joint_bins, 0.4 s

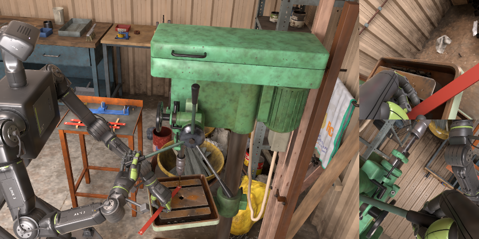R joints 15 22 -2 95 -58 72 -71, 475 -127 1088, 14 62 77, 11 77 -63, 0, tips 18 54 119, 21 61 125, 5 44 122, -13 48 121, -28 50 109. L joints 38 -2 -51 52 14 -45 19, 560 -32 695, 1 4 -100, -90 45 1, 8, tips 17 -31 106, 18 -63 108, 6 -44 74, -10 -40 66, -22 -39 60. Torso joints 446. Base. Camera 634 -1088 1864, -1 84 -54, 100 4 4

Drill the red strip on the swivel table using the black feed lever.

129 127 128 123 128 131 121 0 128 128 128 128 128 128 128 128 128 128 128 128 128 128 128 128 128 128 127 128 128 128 13 128 128 127 128 131 126 128 128 126 128 128 126 129 128 126 128 128 128 128
